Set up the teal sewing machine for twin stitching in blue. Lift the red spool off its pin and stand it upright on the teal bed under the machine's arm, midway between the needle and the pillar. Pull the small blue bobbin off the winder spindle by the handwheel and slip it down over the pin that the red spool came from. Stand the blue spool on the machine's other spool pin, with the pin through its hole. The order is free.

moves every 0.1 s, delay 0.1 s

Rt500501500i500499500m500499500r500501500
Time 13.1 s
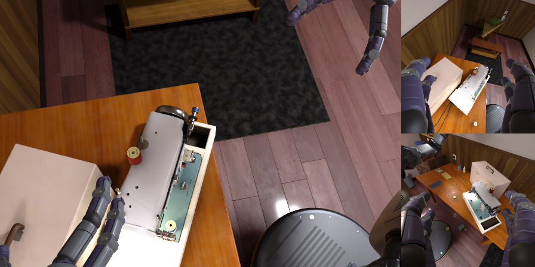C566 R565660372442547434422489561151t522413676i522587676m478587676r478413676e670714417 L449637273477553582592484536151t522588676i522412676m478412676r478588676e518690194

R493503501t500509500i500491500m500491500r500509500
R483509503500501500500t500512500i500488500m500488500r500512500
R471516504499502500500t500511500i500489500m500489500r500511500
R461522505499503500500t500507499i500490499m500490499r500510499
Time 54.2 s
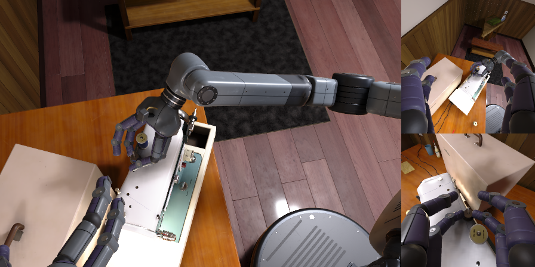C566 R457734335444560443427498569039t522471676i522529676m478517673r478483673e599721378 L449637273477553582592484536151t522588676i522412676m478412676r478588676e518690194

Rm500507499r500493499
Rm500506499r500494499
Rm500506499r500494499
Rm500507500r500494499
Rm500509501r500493500
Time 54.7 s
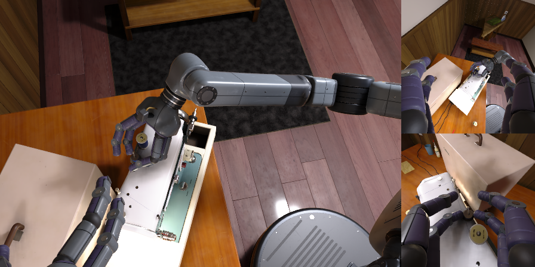C566 R457734335444560443427498569039t522471676i522529676m478523672r478479671e599721378 L449637273477553582592484536151t522588676i522412676m478412676r478588676e518690194

Rm500506501r500491501
Rr500488502
Rr500487503
hold
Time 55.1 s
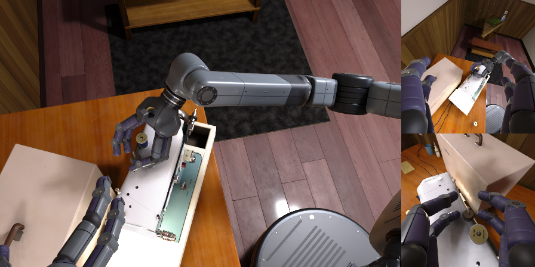C566 R457734335444560443427498569039t522471676i522529676m478529673r478470671e599721378 L449637273477553582592484536151t522588676i522412676m478412676r478588676e518690194

Rr500494502
Rr500499502
Rr500503502
Rr500507501
R500500500r500509500
R499491500r500510498
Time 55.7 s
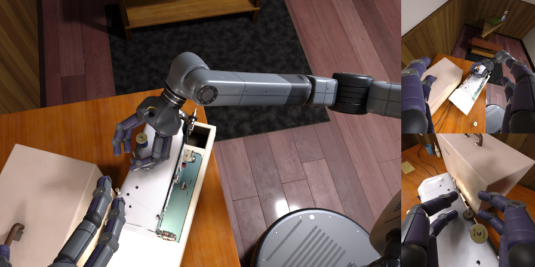C566 R458734335445560443427498569039t522471676i522529676m478529673r478469674e599721378 L450637273477553582592484536151t522588676i522412676m478412676r478588676e518690194

R499480501r500507497
R501469501m500500501r500499500
R504464503m500500502r500495502
R511464510m500499502
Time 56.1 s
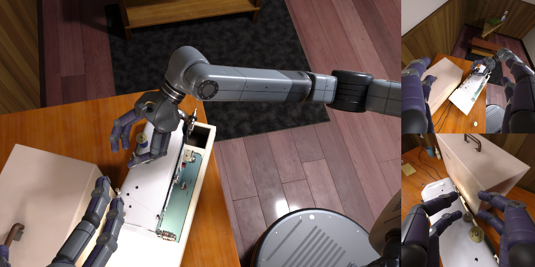C566 R458724335444560443427498569039t522471676i522529676m478530673r478476672e597717379 L449637273477553582592484536151t522588676i522412676m478412676r478588676e518690194

R518465518m500499502r500497503
R521468522500500500500r500498502e510494520
R522472522
R518479518
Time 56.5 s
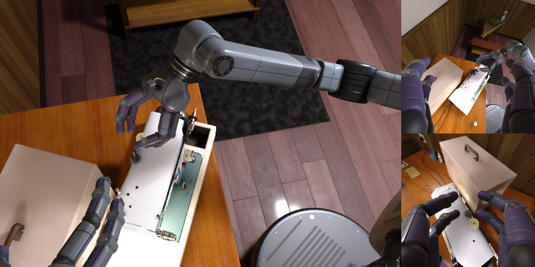C566 R465709343444560444428497569039t522471676i522529676m478529676r478471676e601715387 L449637273477553582592484536151t522588676i522412676m478412676r478588676e518690194

R512486511
R505493505
hold
hold
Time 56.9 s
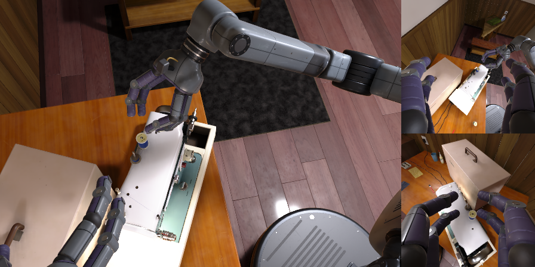C566 R470703347444560443428498569039t522471676i522529676m478529676r478471676e603714389 L449637273477553582592484536151t522588676i522412676m478412676r478588676e518690194

hold
hold
hold
hold
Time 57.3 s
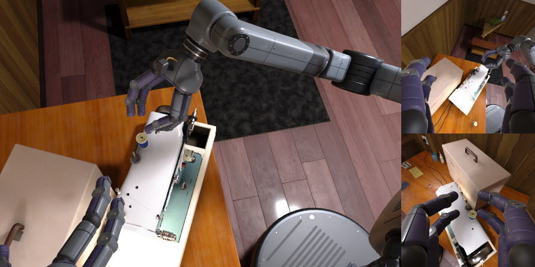C566 R470704347444560443427498569039t522471676i522529676m478529676r478471676e603714389 L449637273477553582592484536151t522588676i522412676m478412676r478588676e518690194

hold
hold
hold
hold
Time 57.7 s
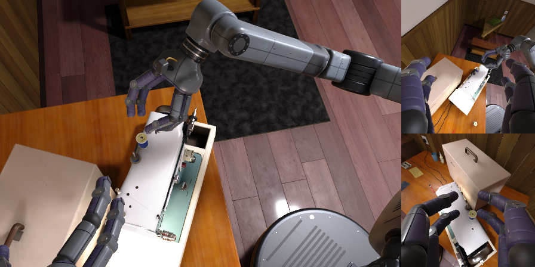C566 R470704347444560443427498569039t522471676i522529676m478529676r478471676e603714389 L449637273477553582592484536151t522588676i522412676m478412676r478588676e518690194

hold
hold
hold
hold
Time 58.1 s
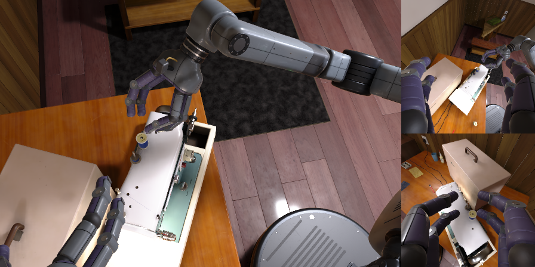C566 R470704347444560443427498569039t522471676i522529676m478529676r478471676e603714389 L449637273477553582592484536151t522588676i522412676m478412676r478588676e518690194

done
